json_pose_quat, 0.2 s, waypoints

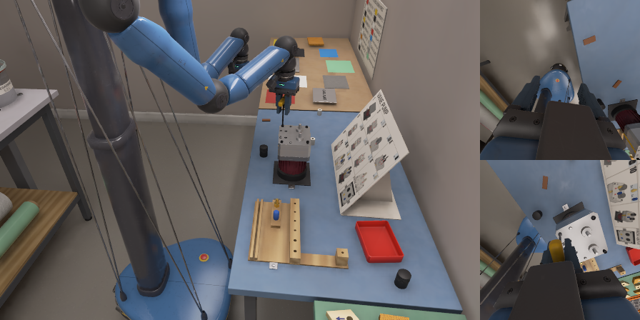R 432 205 1063, 1 1 -100, 95 -30 1, 19. L 239 516 1003, 0 0 -100, 88 -47 0, 77. Base. Camera 430 -914 1650, -12 80 -59, 99 12 -3
{"right": {"position": [0.432, 0.205, 1.063], "rotation": [0.000, 0.807, 0.591, 0.006], "gripper": 0.019}, "left": {"position": [0.239, 0.516, 1.003], "rotation": [0.001, 0.857, 0.515, -0.001], "gripper": 0.077}, "base": [0.000, 0.000, 0.000]}

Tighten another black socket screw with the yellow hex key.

{"right": {"position": [0.432, 0.205, 1.064], "rotation": [0.001, 0.926, 0.378, 0.004], "gripper": 0.000}, "left": {"rotation": [0.004, 0.859, 0.512, 0.000]}, "base": [0.000, 0.001, 0.001]}
